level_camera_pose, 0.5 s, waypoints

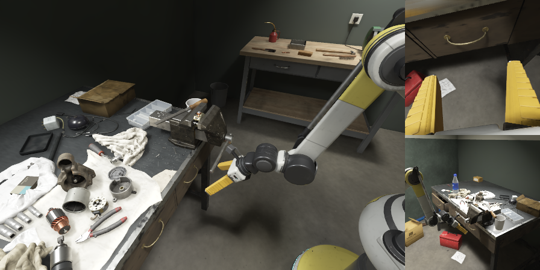R 46 650 524, -61 75 27, 41 0 91, 111. Camera 1390, 0 62 78, 100 0 0
R512662381439575527541500591111

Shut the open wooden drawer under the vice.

done
